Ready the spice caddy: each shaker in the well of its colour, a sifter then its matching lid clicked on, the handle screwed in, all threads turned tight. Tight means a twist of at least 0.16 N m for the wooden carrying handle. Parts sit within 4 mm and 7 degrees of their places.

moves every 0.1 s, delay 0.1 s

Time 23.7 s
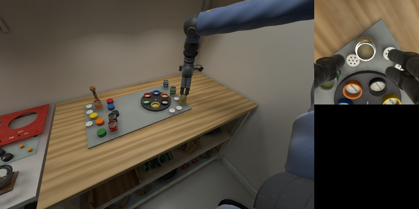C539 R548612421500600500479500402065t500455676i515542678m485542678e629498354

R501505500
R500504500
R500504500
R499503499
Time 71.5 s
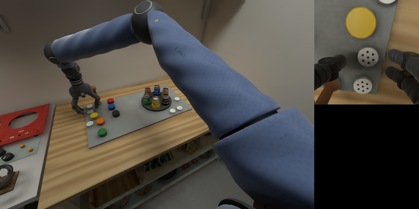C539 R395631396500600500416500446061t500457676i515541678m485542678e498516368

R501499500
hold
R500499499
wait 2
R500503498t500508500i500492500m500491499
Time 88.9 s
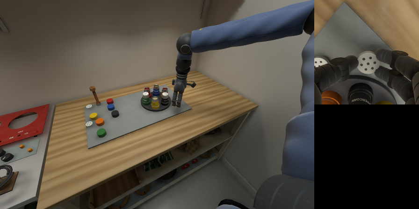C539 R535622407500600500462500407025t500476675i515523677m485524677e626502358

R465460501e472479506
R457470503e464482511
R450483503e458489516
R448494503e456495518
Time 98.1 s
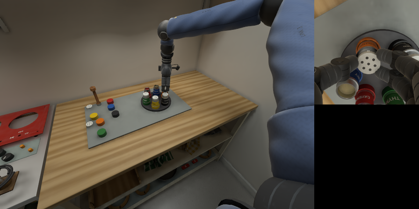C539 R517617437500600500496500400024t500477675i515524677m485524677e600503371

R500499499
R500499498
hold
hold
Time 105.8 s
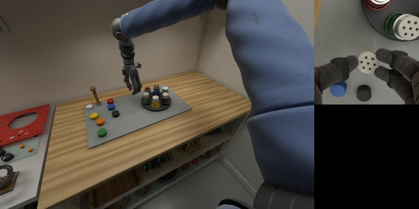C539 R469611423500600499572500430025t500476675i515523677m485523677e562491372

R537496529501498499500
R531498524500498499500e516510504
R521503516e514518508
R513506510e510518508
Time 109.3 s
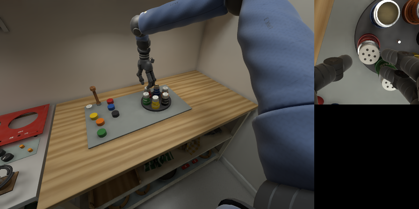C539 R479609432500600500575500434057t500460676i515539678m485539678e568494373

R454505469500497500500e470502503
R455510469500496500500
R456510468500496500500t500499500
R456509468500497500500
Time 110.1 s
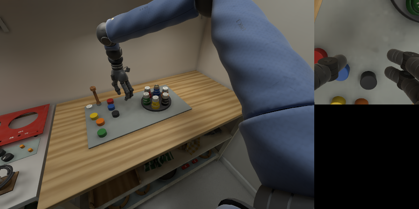C539 R444617409500600500581500441061t500457676i515541678m485541678e541497374

R456509468500497500500e463508498
R455509468500497501500e462509497
R455510470500496501500
R453510475500496501500
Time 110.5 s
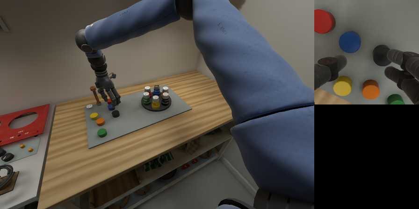C539 R426621396500600500583500445061t500457676i515541678m485541678e526500372

R451509485500497500500
R451509502500497500500
R453508518500497501500
R457506530500497501500
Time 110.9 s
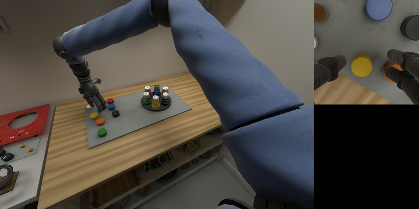C539 R407625393501600500586499449061t500457676i515541678m485541678e506506368

R461506533500497501500
R466506531501497501500
R472507526502497501500
R481508518
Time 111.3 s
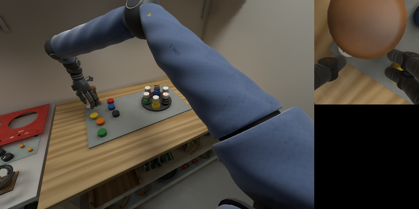C539 R391628406500600499588499453061t500457676i515541678m485541678e488514361

R490508511
R497505505
R500502502501500500500
hold
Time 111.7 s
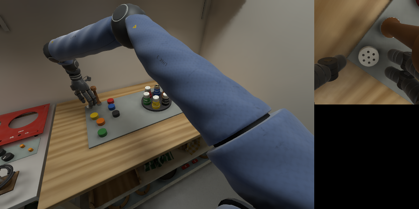C539 R387631410500600500589500454061t500457676i515541678m485541678e484517360

hold
hold
hold
R501498499
R502498499
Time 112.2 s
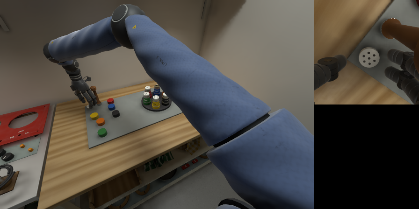C539 R387631410500600500589500454061t500457676i515541678m485541678e484517360

hold
hold
hold
R500504499t500507500i500492500m500492500
R500508499t500511500i500488500m500489500
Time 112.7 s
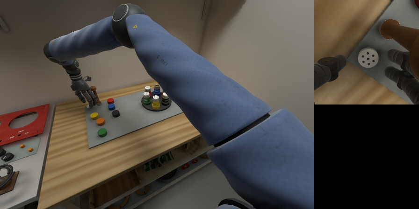C539 R387631410500600500589500454061t500457676i515541678m485541678e484518360

R500511498t500511500i500488500m500489500
R500510498t500511500i500488500m500489500
R500508498t500511500i500490500m500489500
R500505499t500502500i500498500m500499500
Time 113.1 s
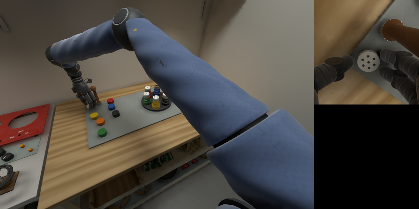C539 R387636410500600500589500454031t500472676i515525678m485526678e484520361

Rt500509497i500493498m500493498
Rt500517493i500486495m500487495
Rt500523491i500481494m500482494
Rt500520492i500482494
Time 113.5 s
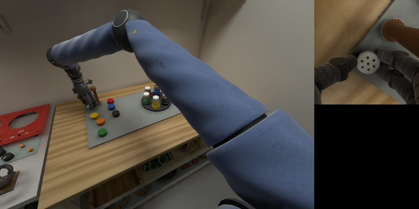C539 R387636410500600500589500454026t500476675i515524677m485525677e483521361

Rt500521492i500482494m500482494
Ri500482494m500482494
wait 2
R501490498
R504479496
R516471487e521475504
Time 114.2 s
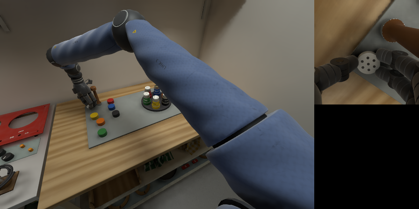C539 R388634410500600500589500454025t500476675i515523677m485524677e485518361

R530471476
R541477468500501500500
R546485465499501500500
R549490468499501500500
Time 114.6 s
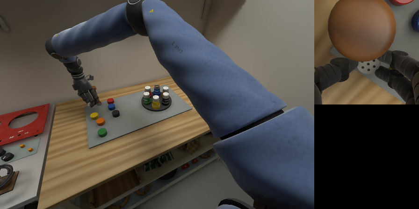C539 R403624399500600501588501453025t500476675i515523677m485524677e504505367

R550491474
R552490489498501499500
R554488505498501499500e548488509
R551488520499502499500e544490506
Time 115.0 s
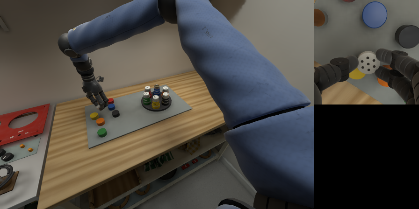C539 R421621393499600501588501452025t500476675i515523677m485524677e527499372

R549488528e540493505
R547489530e537496504
R547488531499501499500e537495503
R547488530e535495501
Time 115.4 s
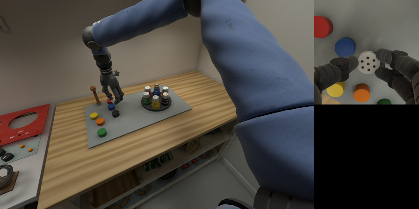C539 R441617405499600500587501451025t500476675i515523677m485524677e544495373

R547487531500501499500e534495500
R548488531e533496499
R546488530500501500500e531496499
R547488531
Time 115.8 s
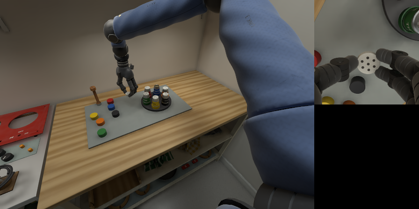C539 R464611420499600500586500449025t500476675i515523677m485524677e559493373

R547487531501501499500
R548488531501501499500
R546487530
R547488531500502499500
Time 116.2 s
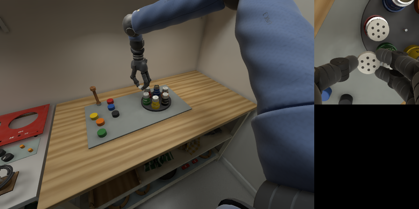C539 R481608432499600500586501448025t500476675i515523677m485524677e571491372

R546491529e517500497
R540502526e514505500
R529512519e510511504
R516518510
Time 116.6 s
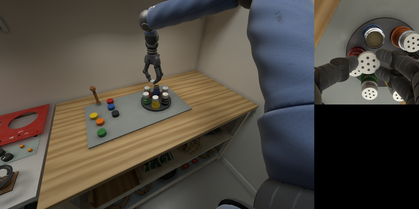C539 R500608444500600499585500447025t500476675i515523677m485524677e578493371

R506517503501501499500e504517508
R500509499e503514506
hold
hold
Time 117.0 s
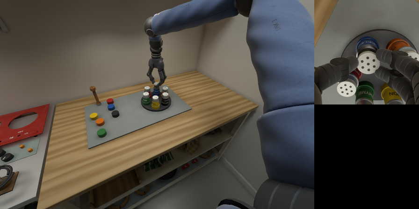C539 R502613445500600500585500447025t500476675i515523677m485524677e580496373

R500498499
R500500499
R500502499
R499504499
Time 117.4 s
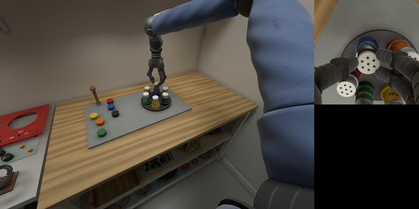C539 R502613446500600500585500447025t500476675i515523677m485524677e580497373

R499506499
R499507499
R500507499
R500506499
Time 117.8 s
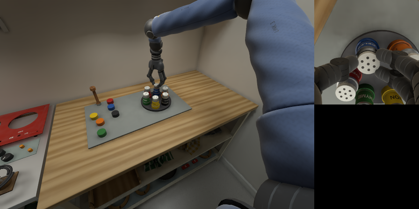C539 R502616446500600500585500447025t500476675i515523677m485524677e580498374

R500507498
R500510499
hold
R500508499
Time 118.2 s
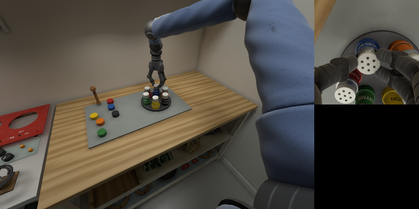C539 R502617446500600500585500447025t500476675i515523677m485524677e579499375

R500504499
R500500499
R500499499
hold
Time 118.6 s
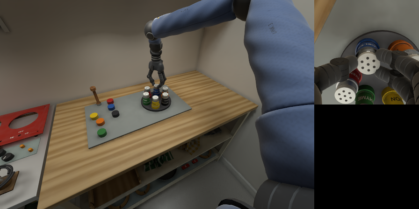C539 R502616446500600500585500447025t500476675i515523677m485524677e579499374

hold
Rt500511497i500491498m500491498
R500498499t500501500i500499500m500499500
R500497499t500499500i500501500m500501500
R499495498t500498500i500503500m500503500
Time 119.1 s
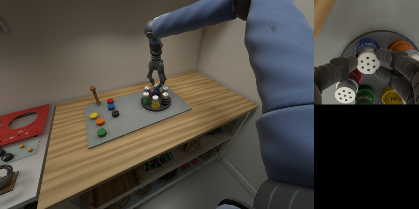C539 R502616446500600500585500447027t500474676i515524677m485525677e580499374

R498487497t500497500i500504500m500504500
R495478493t500492500i500509500m500508500
R484476480t500483500i500517500m500516500
R473481466t500483501i500517501m500516501e494490496
